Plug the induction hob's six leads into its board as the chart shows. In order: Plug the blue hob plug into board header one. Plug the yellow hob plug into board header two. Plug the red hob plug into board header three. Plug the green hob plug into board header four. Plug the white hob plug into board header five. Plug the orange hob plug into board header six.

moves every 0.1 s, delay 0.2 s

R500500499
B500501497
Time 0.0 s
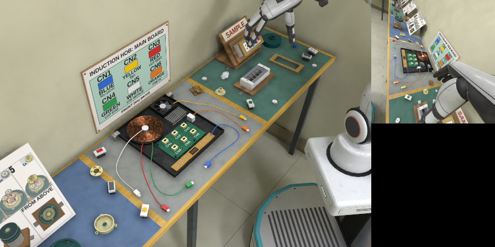C546 R581705559500600500400500491136t521485675i530648677m506649678r482650673l460647646e645628470

B500505489
B501511478
B501516466
B502521456
B502525447
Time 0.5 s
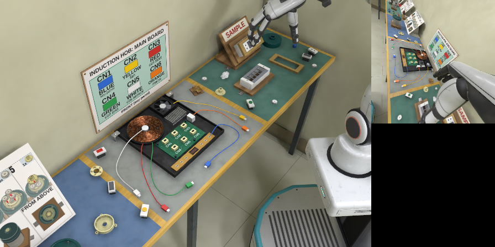C546 R587705560500600500400500497136t521485675i530648677m506649678r482650673l460647646e645628467

R500499499 B503528439
B503531432
B503533428
B504535425
B504536421
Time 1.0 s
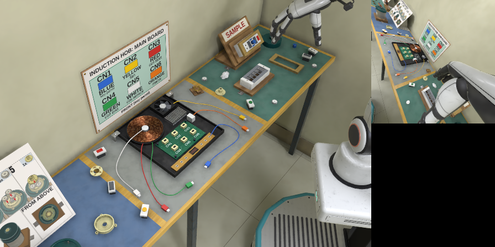C546 R611705559500600500402500520136t521485675i530648677m506649678r482650673l460647646e645628455

B504536421
B504536421
B504535426
B503533430
B503530436
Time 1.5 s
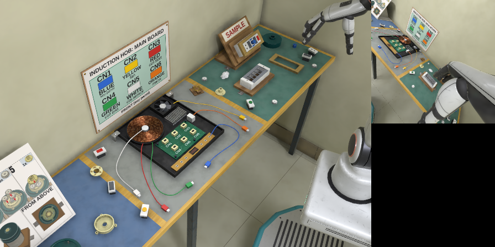C546 R639705550500600500412500548136t521484675i530648677m506649678r482650673l460647646e642628441

B502525445
B502521452
B501517462
B501512473
B501507485
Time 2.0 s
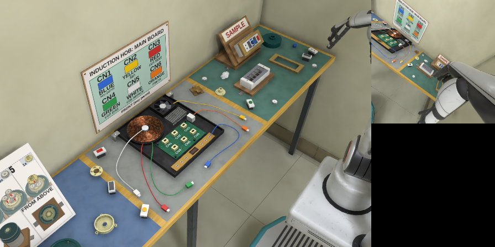C546 R655705541500600500423500563136t521484675i530648677m506649678r482650673l460647646e638628433

hold
hold
hold
hold
hold
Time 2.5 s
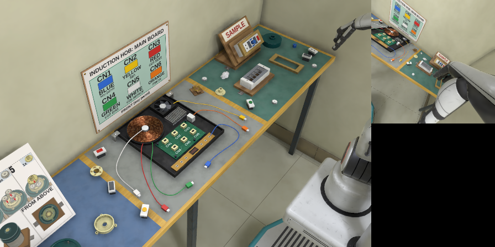C546 R658705539500600500425500566136t521484675i530648677m506649678r482650673l460647646e636628431

Ri499500500m500495500r500499500
Ri496500500m500466495r500478502l501493503
Ri494500500m501428470r500439488l503462509
Ri494500499m502430444r503415448l509420487
Ri496500500m503459442r503439427l509421448
Rm502486467l505457436
Rm501496490r501498479
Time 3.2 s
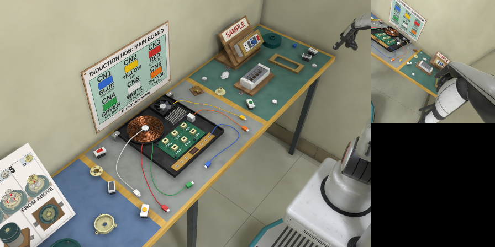C546 R658705539500600500425500566101t521484675i523645677m507569631r484565636l467576643e636628431

Rm500498493r501500496l501502485
Rr501500497l501502495
Rm500500496r500500497l500501497
Rr500500497
Rr500500497l500500499
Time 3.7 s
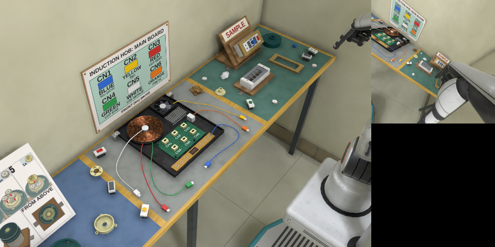C546 R658705539500600500425500566099t521484675i522648676m509562607r486556598l470555587e636628431

Rr500501498
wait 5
R494501496t500503501i499490502
R487503491t500509502i499485502
R473506483t500511501i500484501
R460508479501500500500t500511500i500489500
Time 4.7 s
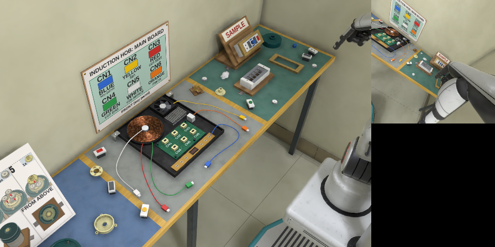C546 R656705538500600500425500566094t521486676i521641678m509562606r486557594l470555585e635628429

R450505494504498502500t500510500i500489500
R445501514507496505500t500511500i500489500
R444499523508495507500t500512500i500490500
R443498522508496508500t500510500i500496500
R441497518509497509500t500510500i500497500
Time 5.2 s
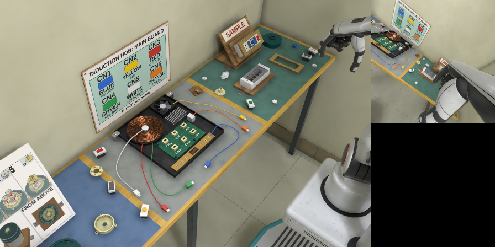C546 R632708537496600506423493563064t522505677i521620678m509562606r486557594l470555585e631628420

R440497515508497509500t500504500i501493500m500500499r500500498l501500499
R441496511508498509500t500499500i500498500r500500499l501500500
R439497508507498510500t500502500i500501500
R440496504506499510500
R438497501505500510500m500500501
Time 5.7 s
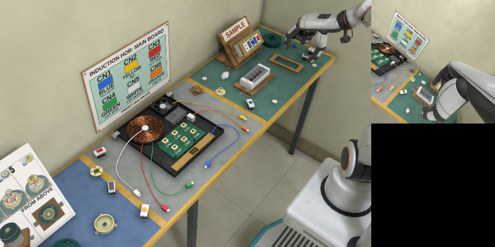C546 R602707546484597517421477557051t522515677i522612678m509562605r486557593l470555584e632628420

R439498496504501510500
R439499492502501510500
R440500488501501510500
R441502484500502510500
R443505478498503509500
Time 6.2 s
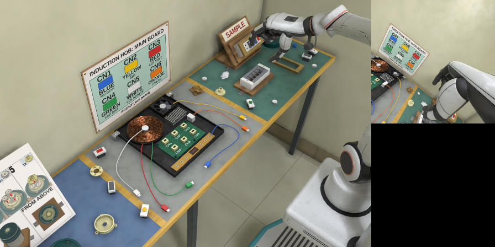C546 R565705545468592522427461556050t522517677i522615678m509562606r486557594l470555585e634628420

R444507473497503508500
R448510468496503507500
R453514465494504506500
R457517461492504504500
R462520457491503502500
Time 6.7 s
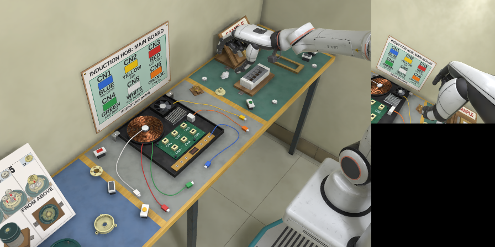C546 R538709533458589519434456561050t522517677i522615678m509562606r486557594l470555585e635628420

R468523453491503501500
R474525451490504500500
R480526449490503498500
R484528448490502496500
R490530448490502495500
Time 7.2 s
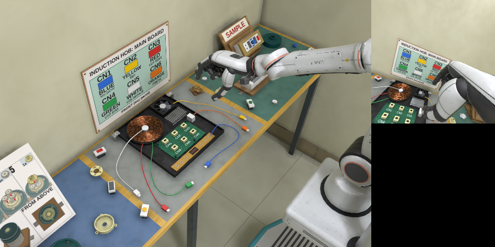C546 R517722506458590506441467574050t522517677i522615678m509562606r486557594l470555585e637628421

R495530450490502494500
R500531448490501493500
R504532446490501491500
R508532445491500490500
R511531446491500490500
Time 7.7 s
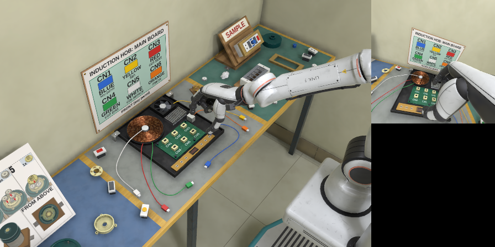C546 R515738477468594492443487581050t522517677i522615678m509562606r486557594l470555585e638628422

R510530449492500490500
R504529453493499491500
R487531461495499494500
R469534469
R467534478
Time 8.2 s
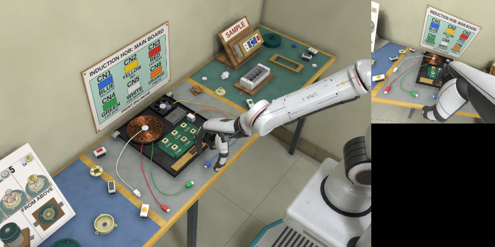C546 R519754449484597481443507582050t522517677i522615678m509562606r486557594l470555585e631628425

R477531486
R489520493
R496510498
R499503501
hold
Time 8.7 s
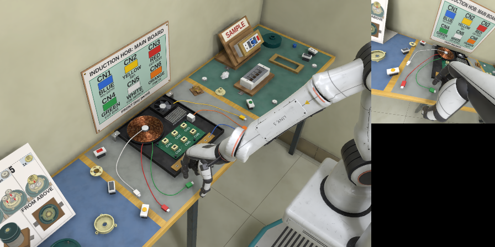C546 R507769440486597479443509582050t522517677i522615678m509562606r486557594l470555585e611631426

hold
hold
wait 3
R501498501
R501498502
hold
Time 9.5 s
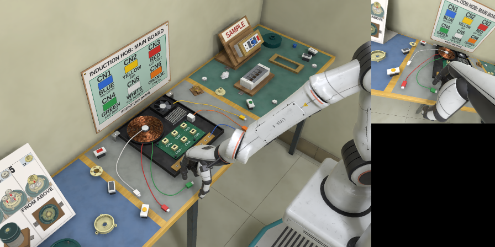C546 R507770440485597479443509582050t522517677i522615678m509562606r486557594l470555585e611631426

hold
hold
R501505503
R501510506
R500515507
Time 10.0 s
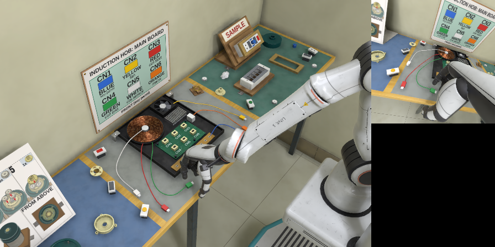C546 R507770441485597479443509582050t522517677i522615678m509562606r486557594l470555585e611631426

R500517507
R501515504
R502510501
R504505496500500501500
R507501491
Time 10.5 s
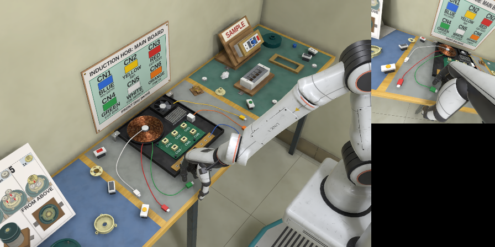C546 R507778443485597479443509582050t522517677i522615678m509562606r486557594l470555585e603633427

R509499489
R509499490
R506498494
R503496498
R500489500
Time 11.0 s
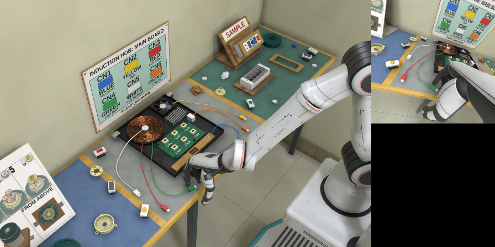C546 R510779439484596479443508582050t522517677i522615678m509562606r486557594l470555585e605632426

R499484502
R500488502
hold
R501500500
hold
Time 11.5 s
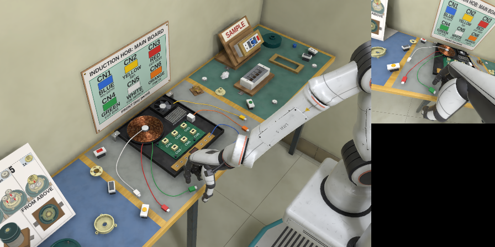C546 R510774439484596479443509582050t522517677i522615678m509562606r486557594l470555585e609631426

R501499500
R500495501500499501500
R499490503501499503500
R498485505503498505500
R496483507505496507500
R494483511505495508500
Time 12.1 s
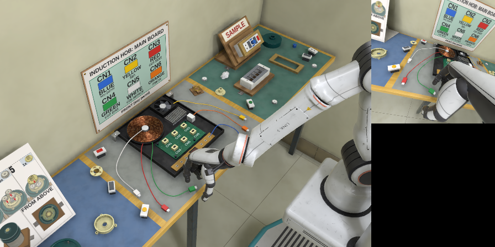C546 R509771440482596480442506581050t522517677i522615678m509562606r486557594l470555585e613630426

R494486513505495508500
R493488515504495508500
R493490516503496508500
R494492518502496507500
R496493519502496506500
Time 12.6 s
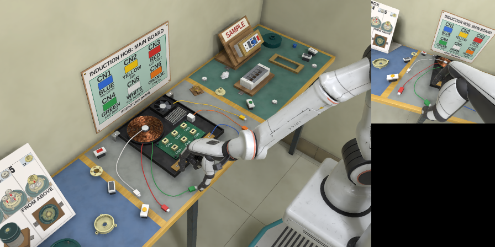C546 R505764446472595486435492575050t522517677i522615678m509562606r486557594l470555585e616630426

R498495519501497505500
R501497519500497504500
R505498519499497503500
R509499518498497502500
R513501516498496501500
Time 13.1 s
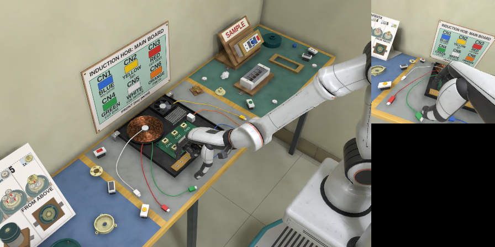C546 R503761457463592485430484570050t522517677i522615678m509562606r486557594l470555585e616630429

R515502514498496500500
R517503512497497499500
R518503511497496498500
R519503509497496497500
R519504509497496496500
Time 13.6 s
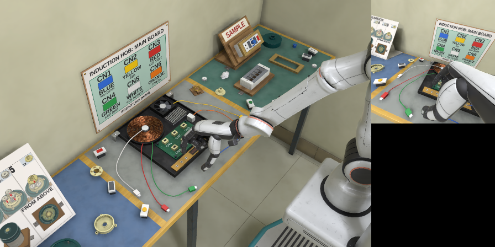C546 R510762464465591478426487566050t522517677i522615678m509562606r486557594l470555585e619629432

R518505508497496495500
R518506508498495494500
R518508507498495493500
R517510507498496492500
R515513507498497491500
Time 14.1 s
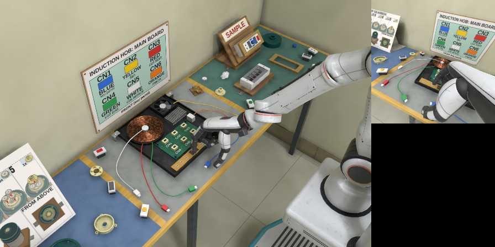C546 R520765468474592471420496560050t522517677i522615678m509562606r486557594l470555585e620629434

R513514506498498492500
R509512504499499495500
R506509502499500497500
R503505500
hold
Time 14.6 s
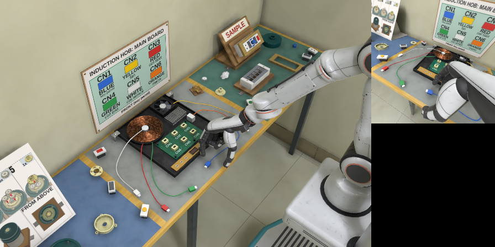C546 R527772471487593467418508556050t522517677i522615678m509562606r486557594l470555585e616630437

hold
hold
hold
hold
R501505499
R502511499
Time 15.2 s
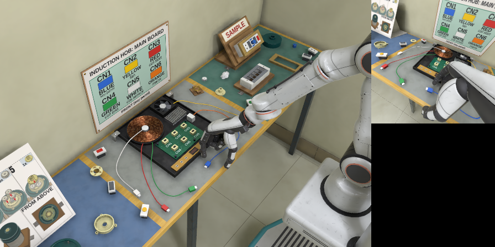C546 R528773471488593467418509556050t522517677i522615678m509562606r486557594l470555585e616631438

R502513499
R502511499
R505506497499500499500
R509501494498500497500
R511497493498500497500
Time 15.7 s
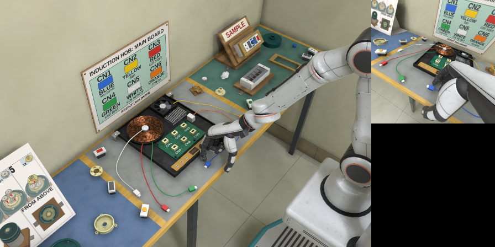C546 R529779470489593466418510556050t522517677i522615678m509562606r486557594l470555585e612632441

R510497493498500497500
R507497496
R503495499
R500490501500499499500
R499485501
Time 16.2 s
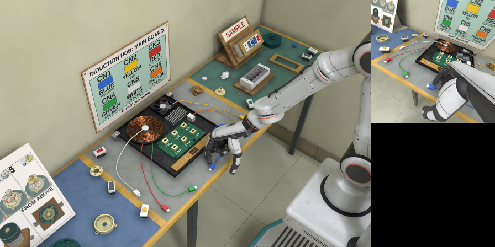C546 R533777467492593464419515556050t522517677i522615678m509562606r486557594l470555585e616631438

R499488501
hold
hold
hold
hold
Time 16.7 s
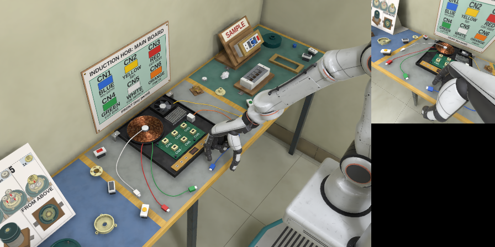C546 R533773467493593464418516555050t522517677i522615678m509562606r486557594l470555585e619630436

hold
hold
R501500499
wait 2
R500499500
Rt500502500i500497499
R500497502499500502500t500505495i500492488
R499496504499499504500t500510487i501488479
R498499508498498507500t501510483i502490482
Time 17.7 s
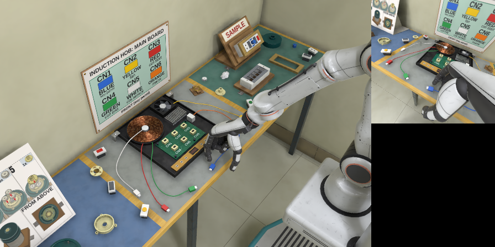C546 R532773467493593463418515555047t522519677i522612677m509562606r486557594l470555585e619630436

R496504512497497510500t500503491i502490491
R495512514496496512500t501504490i502490498
R495518513496497511500t502509494i501495500
R497516509498498508500t501511495i500496500
R499510505499499505500t501509499
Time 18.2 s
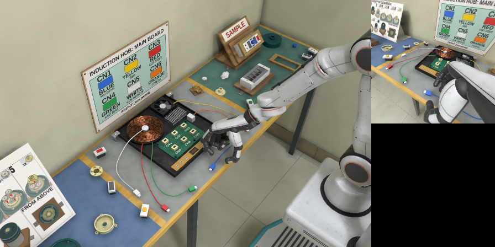C546 R530775472481589458414505550025t523531657i525593656m509562606r486557594l470555585e611634447

R501505502t499495501i500499500
Rt500499499i501494498m500500498r500500499l500500499
Rt500500499i500499500m500501500r500500501l500501500
Rt501504499i500499500m500500501r500500501l500501500
R500499500500500501500t501509498i501494498m500500498r500501497l500500498
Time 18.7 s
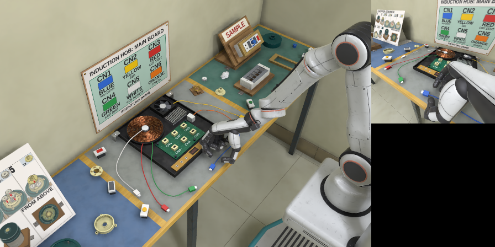C546 R529779474476587456413500549018t523536655i525590656m509562605r486557593l470555584e608636452

Rt501503500i500501500m500500501r499500500l500499500
Rt500502500i500499500m500501500r499500500
Rt500499501i499504501m500500502r500500502
Rt500499501
hold
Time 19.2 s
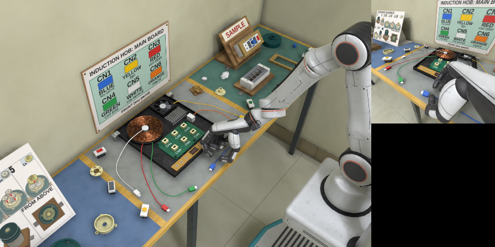C546 R528779474475587456413500549011t525543654i525589656m509562605r486557594l469555584e608636452

hold
R499502496
R497504493
R496508491
R495510490
R496511492500501500500
R498510495t500504500i500498500
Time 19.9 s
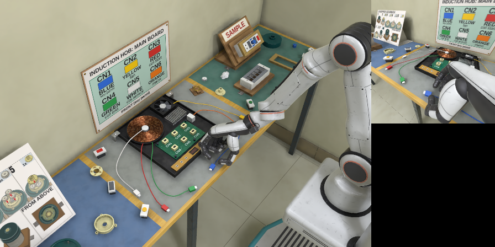C546 R527782471476587456413500549012t524543655i525591656m509562606r486557594l469555584e605637453

R500507498t500506500i501496500
R500503499500500500500i501496500
R500501499i500495500
Rt500502500i500496500
Ri500496500
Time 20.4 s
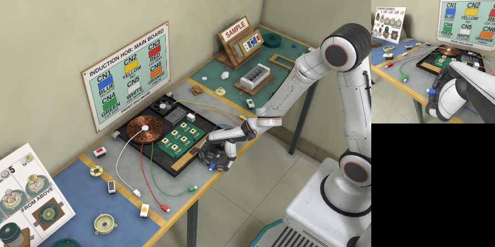C546 R526786470475587456413500549005t525548655i525587656m509562606r486557594l469555584e602639455

R501499500t500503500i500500501
Rt500504498i501495498m500500498r500500498l501501499
Rt501510495i502489494m500499495r500500496l501501497
Rt502514492i503484491r500500496l501501496
Rm500500495r500500496l501501496
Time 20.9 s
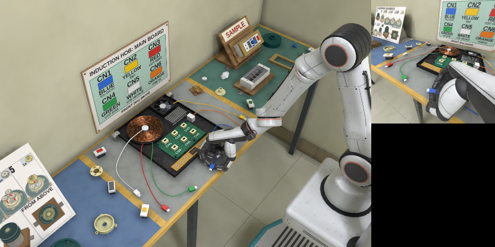C546 R526786469476587456413500549001t525551654i526584657m509561604r486557593l470556584e602639455

Rt502515493i503484492m500500495r500500496l501501496
Rm500500495r500500496l501501497
R501499500m500500496r500501496l500501497
R501495500501499501500t502513494i503486493m500500496r500501496l500501497
R500490500503498502500t501513494m500500496r500501496l500501497
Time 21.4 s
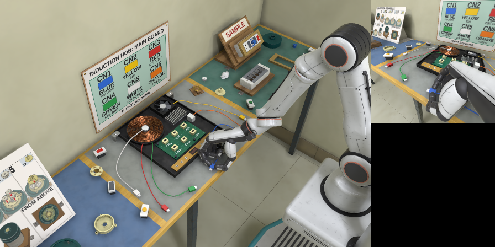C546 R526786469476587456413500549000t525551654i526583656m509561596r486557587l470557578e602639455

R498482500508495504500t501512494i502487493m500501497r499501496l500501497
R496476501513492506500m500502498r499501497
R495473502517489507500i502488494m500502498r499502498
R493474502520487507500i502488494m500502498
R490476504521486508500t502511495r500502499
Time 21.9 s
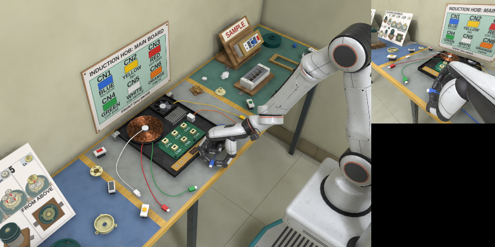C546 R524778470473591467409487540001t525551654i526582656m509563591r486559580l469559573e609634448

R488478506521486508500
R485480507520487507500
R483482508521487507500
R481484510521487507500
R479486511522487506500
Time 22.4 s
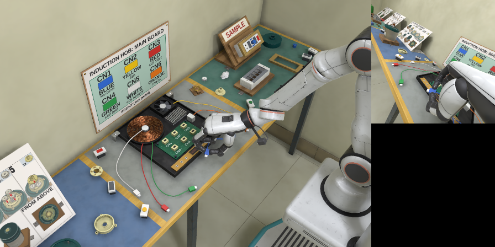C546 R517766475465594497406465506001t525551654i526582656m509564589r486561580l469559573e613632442

R478490511522487506500
R477492512522488506500
R476495513523488506500
R476498513523488505500
R475502513523488504500
